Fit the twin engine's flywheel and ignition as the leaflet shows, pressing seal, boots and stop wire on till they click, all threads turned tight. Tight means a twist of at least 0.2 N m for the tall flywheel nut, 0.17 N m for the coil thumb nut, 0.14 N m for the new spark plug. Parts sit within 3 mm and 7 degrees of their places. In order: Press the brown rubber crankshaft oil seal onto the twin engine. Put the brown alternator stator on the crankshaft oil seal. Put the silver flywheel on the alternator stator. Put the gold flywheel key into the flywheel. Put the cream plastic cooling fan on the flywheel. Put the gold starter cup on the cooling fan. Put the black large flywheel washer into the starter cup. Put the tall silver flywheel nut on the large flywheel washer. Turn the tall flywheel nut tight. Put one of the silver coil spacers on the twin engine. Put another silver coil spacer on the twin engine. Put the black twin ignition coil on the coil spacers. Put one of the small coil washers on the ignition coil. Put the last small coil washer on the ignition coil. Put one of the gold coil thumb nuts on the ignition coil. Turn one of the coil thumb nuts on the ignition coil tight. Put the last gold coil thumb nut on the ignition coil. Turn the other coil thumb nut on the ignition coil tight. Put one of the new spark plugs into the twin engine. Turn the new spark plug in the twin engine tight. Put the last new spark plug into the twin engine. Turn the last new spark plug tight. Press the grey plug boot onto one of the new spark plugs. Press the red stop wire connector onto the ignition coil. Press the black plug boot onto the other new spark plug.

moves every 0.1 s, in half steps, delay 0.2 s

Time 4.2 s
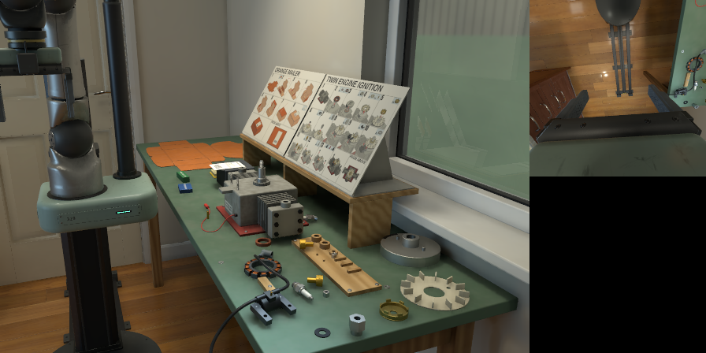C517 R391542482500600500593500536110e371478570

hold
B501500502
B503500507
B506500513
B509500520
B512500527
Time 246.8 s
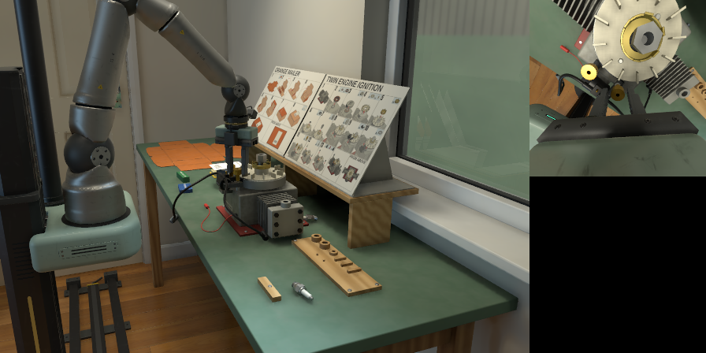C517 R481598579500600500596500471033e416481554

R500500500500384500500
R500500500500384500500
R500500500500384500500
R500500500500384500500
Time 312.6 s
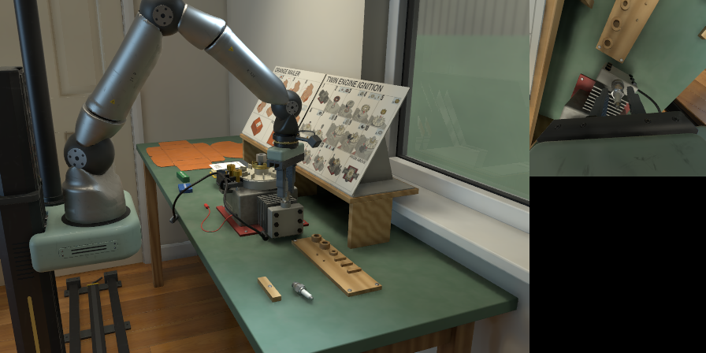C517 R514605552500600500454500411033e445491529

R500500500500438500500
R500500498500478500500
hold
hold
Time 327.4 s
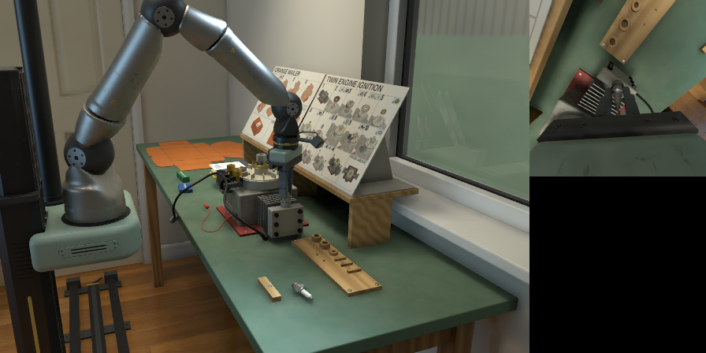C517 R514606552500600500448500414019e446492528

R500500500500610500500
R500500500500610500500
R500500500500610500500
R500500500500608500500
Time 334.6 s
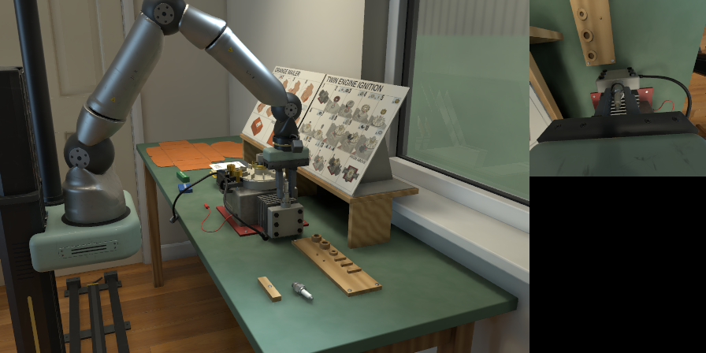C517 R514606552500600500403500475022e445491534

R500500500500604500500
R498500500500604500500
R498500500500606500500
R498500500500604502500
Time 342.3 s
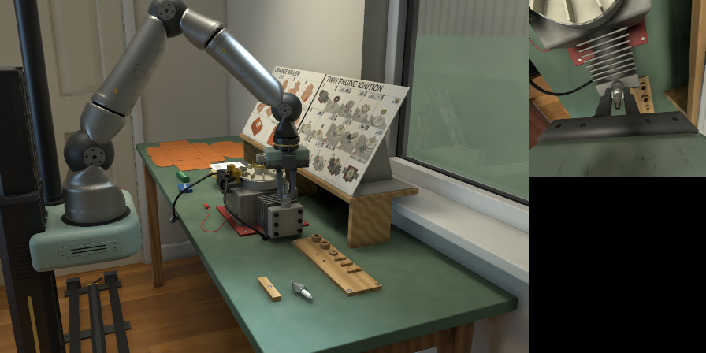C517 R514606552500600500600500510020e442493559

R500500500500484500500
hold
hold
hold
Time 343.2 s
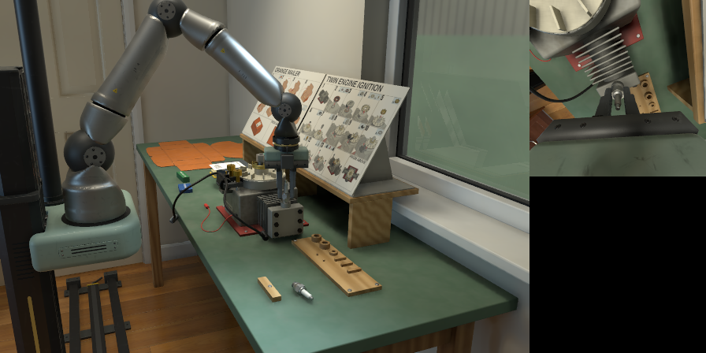C517 R514606552500600500600500503020e442493560

R500500500500506500500
hold
hold
R500500500500504500513
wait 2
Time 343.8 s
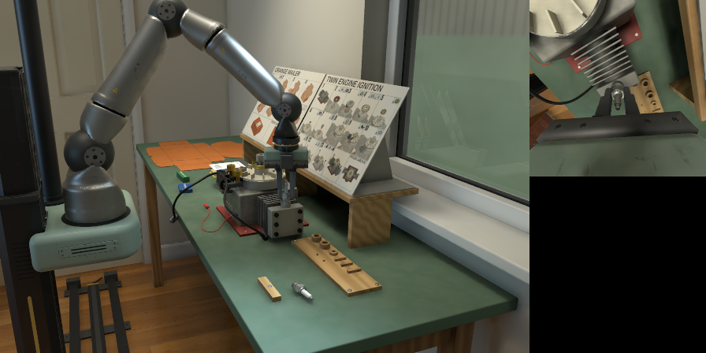C517 R514606552500600500600500499020e442493561

hold
R500490496
R500470490502500500500
R500466466506494500500
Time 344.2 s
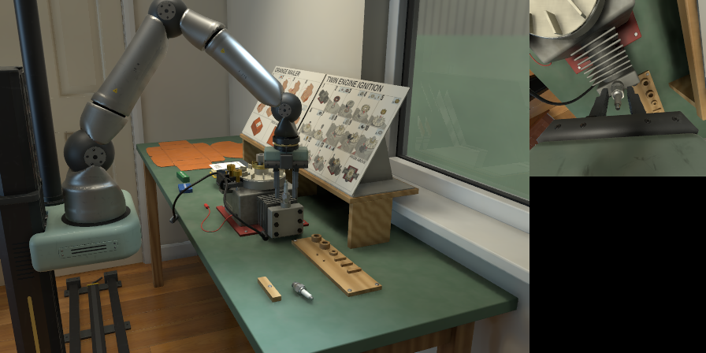C517 R514606552500600500600500498033e442493561

R500478426512486502500
R502490398518482502500
R502494388520482502500
R504500390520480502500
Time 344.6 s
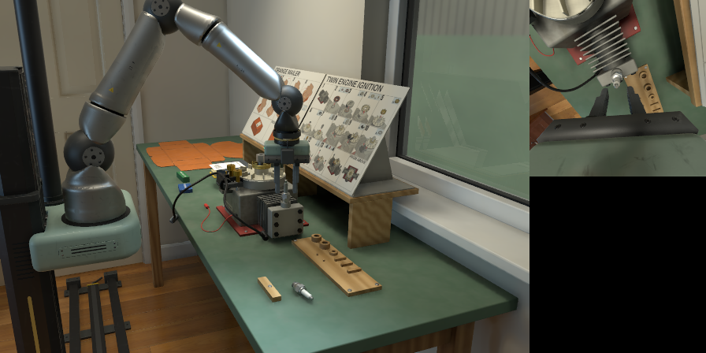C517 R514601544499600504600500503033e441491554

R510512392520480504500
R514524394518480504500
R518534396518480506500
R520540396518480506500
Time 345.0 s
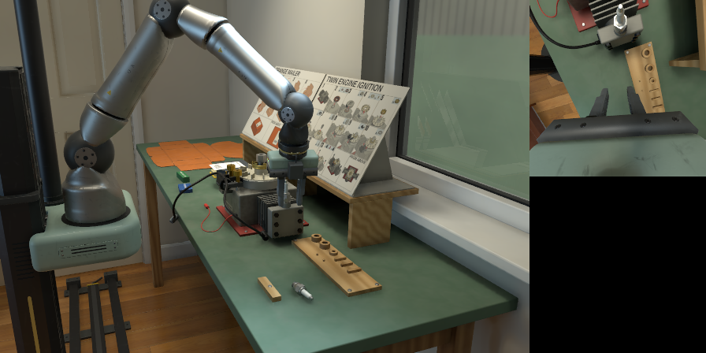C517 R515601519495598519598501518033e449494539

R522544396518482506500
R522544398518482506500
R522544398518480506500
R520544400518482506500
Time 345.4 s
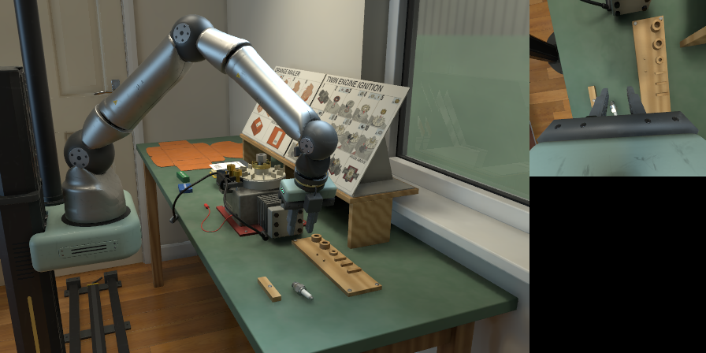C517 R520609496487594531595502532033e464508522

R518544406518482506500
R510544434512486504500
R498546478506494502500
R494532506
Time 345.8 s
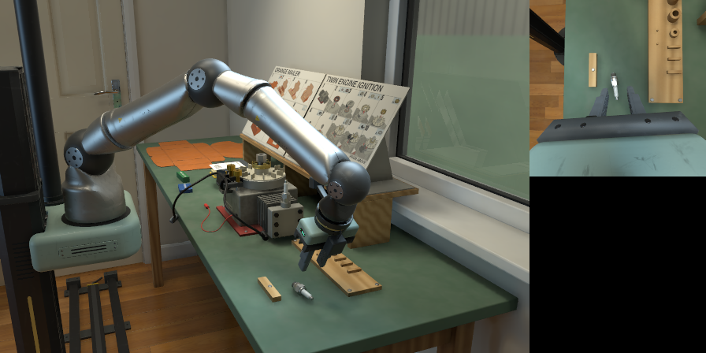C517 R525619475477588542589502546033e473531502

R498516508
hold
hold
hold
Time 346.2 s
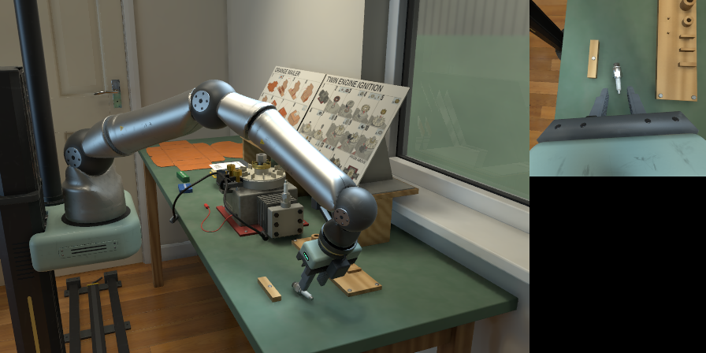C517 R524626472475586544587501549033e475537498

R494520510500498498495
R488540520
R490542522
R492532518
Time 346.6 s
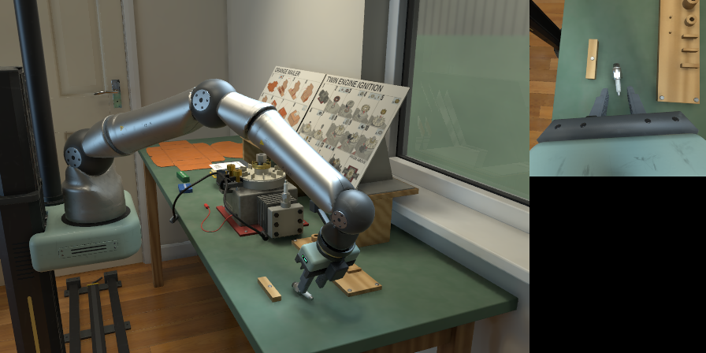C517 R523629474475587543587500549028e475537499

R496518510
R498506504
hold
R500500500
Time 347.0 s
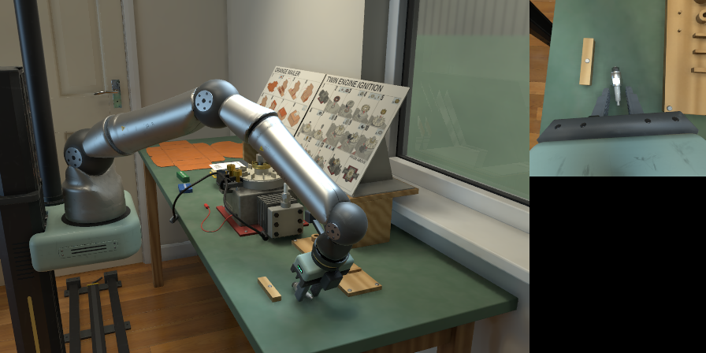C517 R522635477475587543587500549028e476537500

R502500500500500500472
R500500500
hold
hold
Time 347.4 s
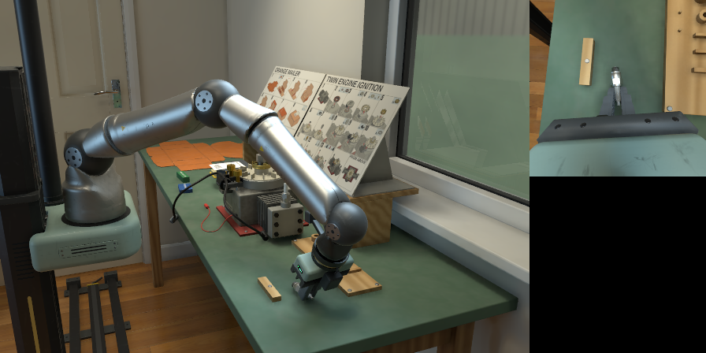C517 R522635477475587543587500549009e476537500

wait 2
R506478490
R510454484
R502444502494500496500
R494446528488500492500
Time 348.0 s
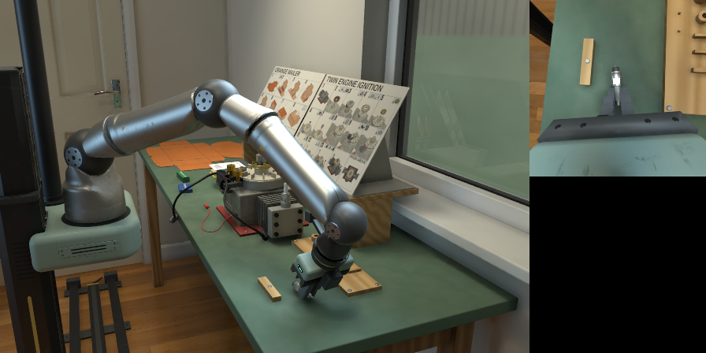C517 R522633476475587543587500549009e476537500

R484442560482498490500
R476442580478498488500
R470440590476498486500e446390602
R470440590476498486500
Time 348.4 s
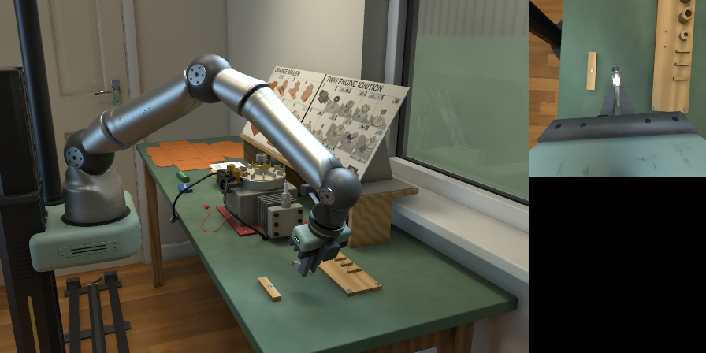C517 R521621482480591536587500550009e471522509

R472438590476496488500
R472438590476496488500
R472438590476498486500
R472438590476498486500
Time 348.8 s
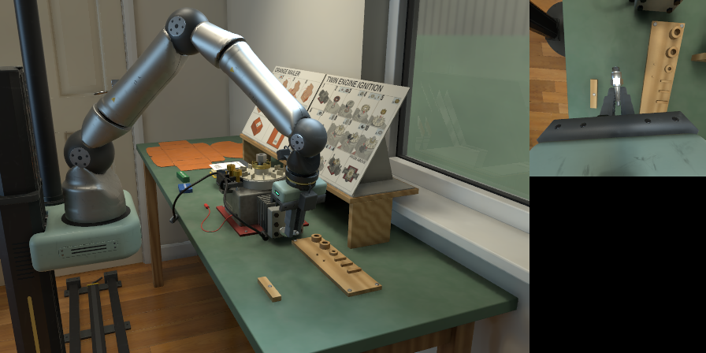C517 R515608502490598518586499551009e456499530

R472438590476498488500
R472440590476498488500
R472448592476498486500
R470458594476498486500
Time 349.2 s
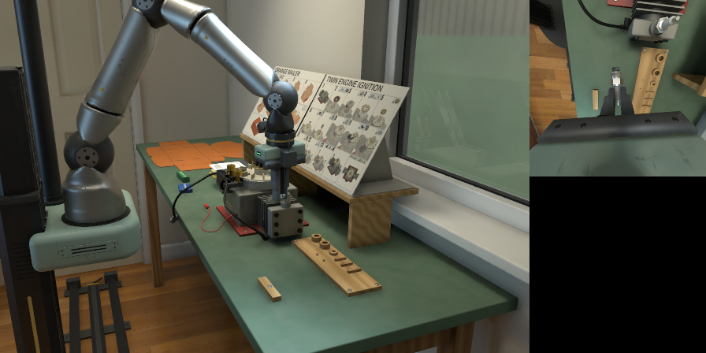C517 R508594522501600500585499553009e435486544

R470472600476498486500
R470484604476498484500
R468492606476498484500
R468494606476500486500
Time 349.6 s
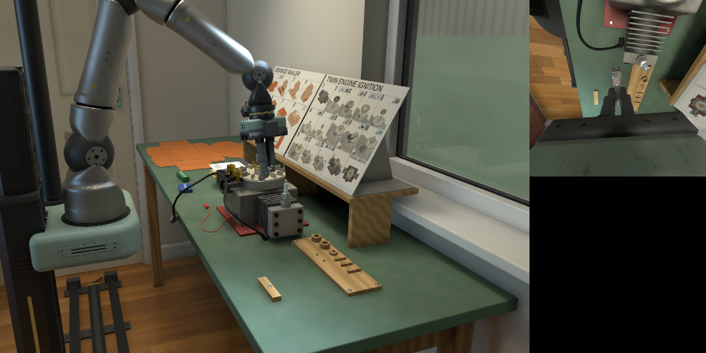C517 R501585542512597481584500555009e418480548

R468496606476500486500
R468496608476498484500
R468496608478498484500
R470498608478498484500
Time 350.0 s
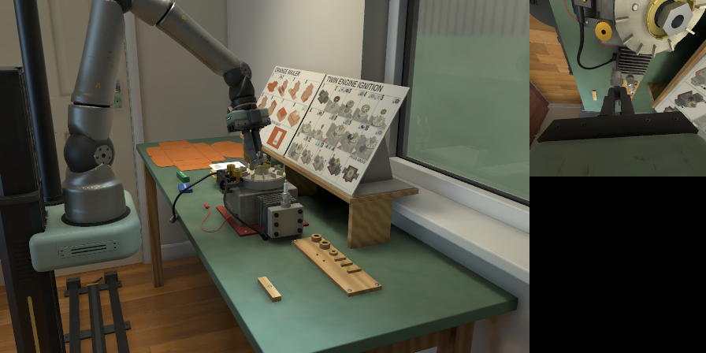C517 R494583566524590464583500556009e412480555

R474502608476498484500
R480506610476498484500
R484514610478498484500
R488518610478498484500
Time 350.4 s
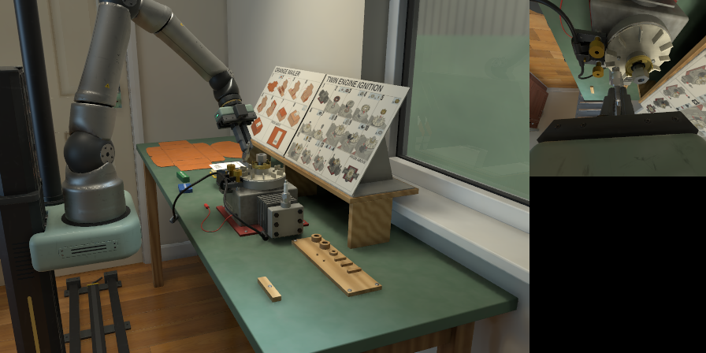C517 R487583590535579450582500557009e411484571

R488518612476498484500
R488518612476498484500
R488522604478496484500
R490528592482496486500
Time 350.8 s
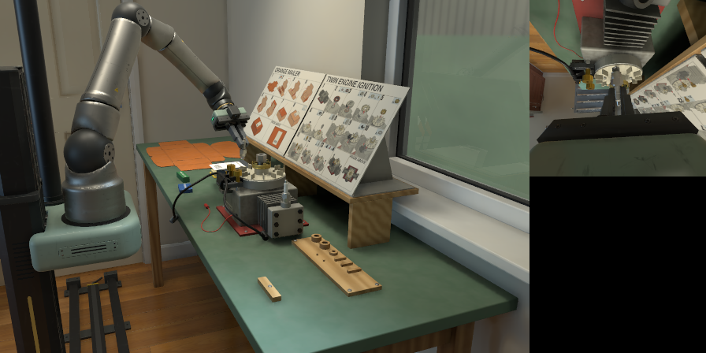C517 R484586614545564437581500558009e411497593

R494538556488498492500
R500542520
R502528502
hold
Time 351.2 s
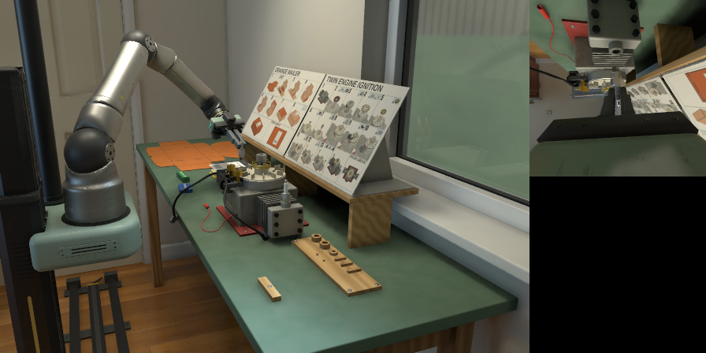C517 R481592634552550430580500560009e409514611

hold
hold
hold
hold
R500502500
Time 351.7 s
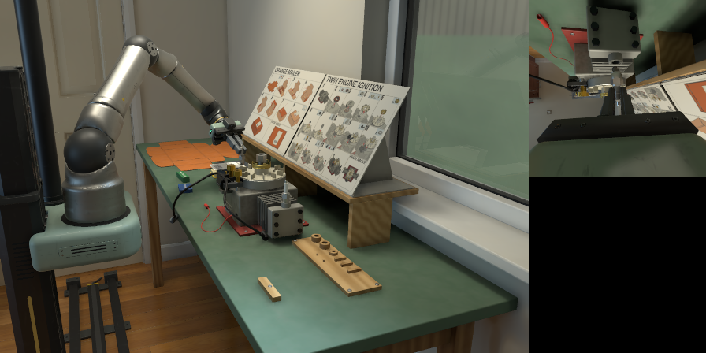C517 R482596634552550430580500560009e410516612

R500506500
R500510500
R500510500
R500510500
R500512500
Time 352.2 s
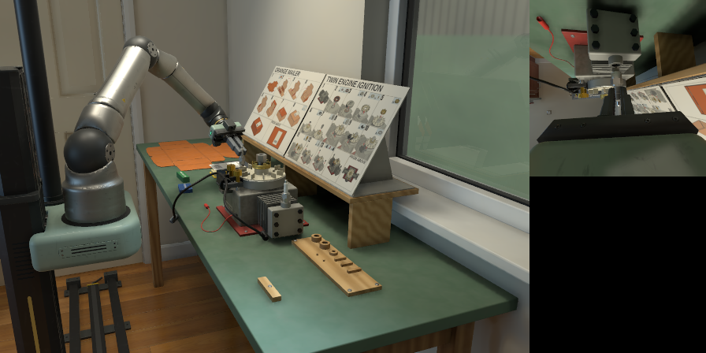C517 R482598634552550430580500560009e410517612

R500512500
hold
hold
R500500500500500500500
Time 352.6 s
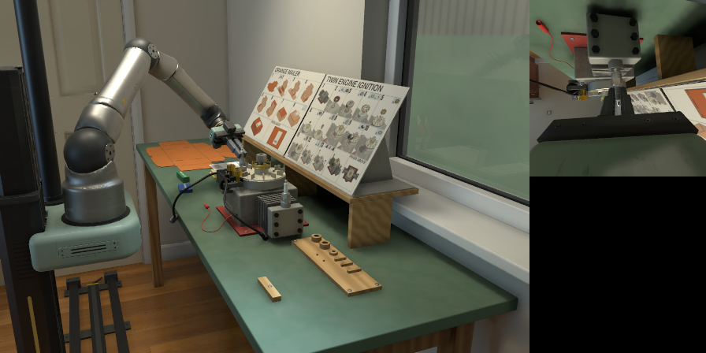C517 R482599634552550430580500560009e410518613

hold
hold
hold
R500500500500500500524
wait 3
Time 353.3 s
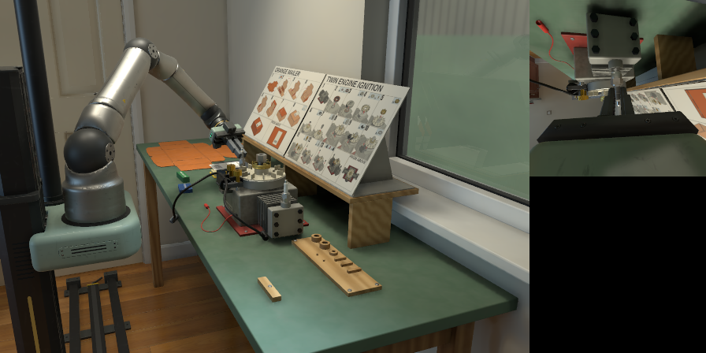C517 R482599634552550430580500560024e410518613

R500502500504500502500
R500508500518500512500
R500512500530500522500
R498510498540500530500
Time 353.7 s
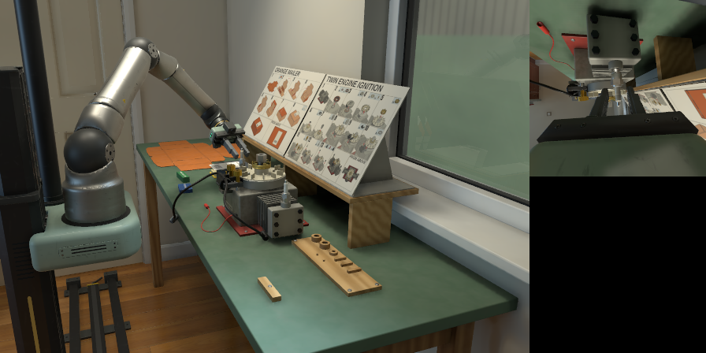C517 R482600634551553432580500560033e410518613

R498510502548500536500
R498510502554500540500
R498510502556500540500
R498508502554500540500
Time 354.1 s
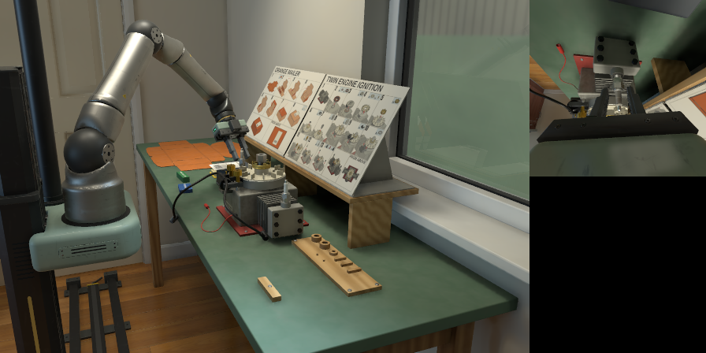C517 R481602634534582454580500560033e416506602

R500508502550500536500
R500506504542500530500
R498504502532500524500
R500502500518500514500
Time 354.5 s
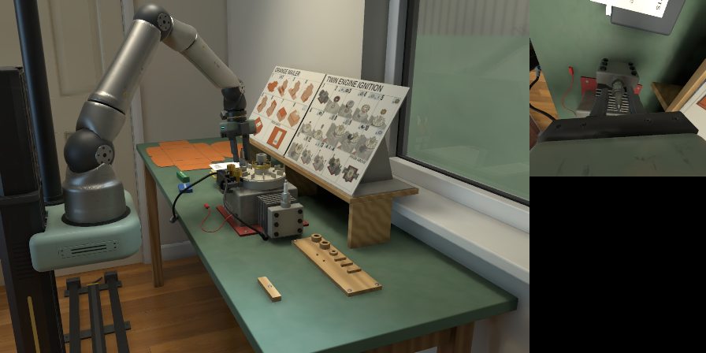C517 R481604634509599489580500560033e426496585

hold
R498500502
hold
R500502500500512500467
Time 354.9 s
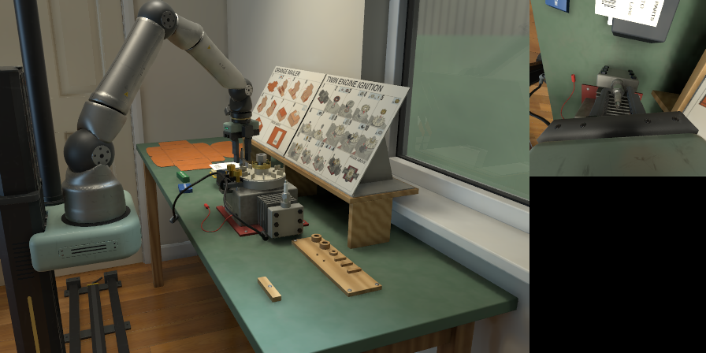C517 R481604635500600500580500560033e431495579

R500502498500546500500
R498502498500578500500
R498502500500590500500
R498502500500592500500
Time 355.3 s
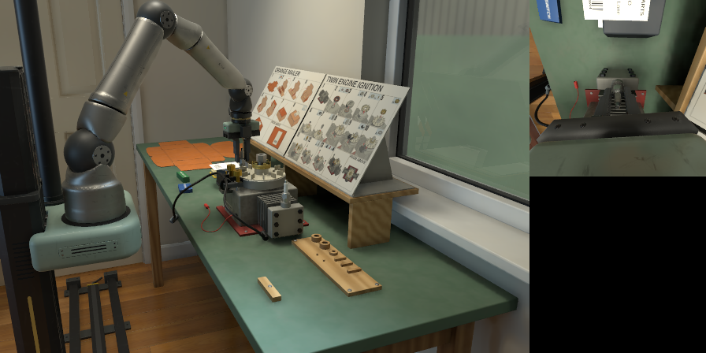C517 R481604635500600500592500539022e430495580

R498502498500592500500
R498502498500580500500
R498502498500544500500
hold
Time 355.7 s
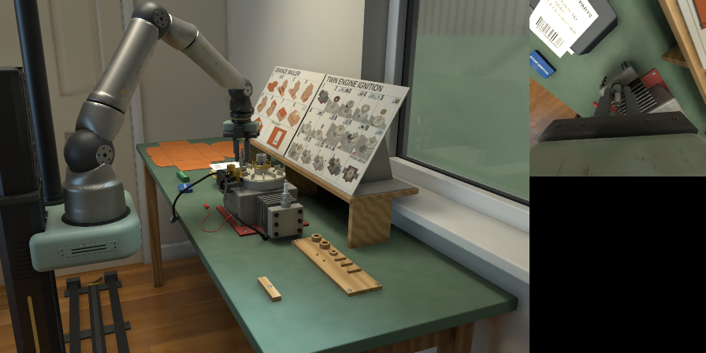C517 R481604635500600500596500472022e426495583

hold
R498502500498454502511
R498502498498408502500
R502500498500390500500
